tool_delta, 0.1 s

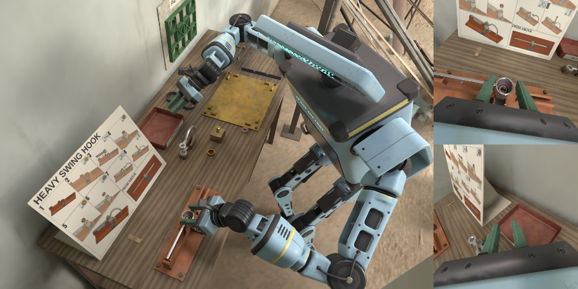R -169 844 884, -70 58 -42, -51 0 86, 26. L -84 913 462, -75 58 31, 39 0 92, 44. Base. Camera 1001, 1 77 64, 100 -1 0

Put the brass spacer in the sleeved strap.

R500500500 L504500492 B500500500
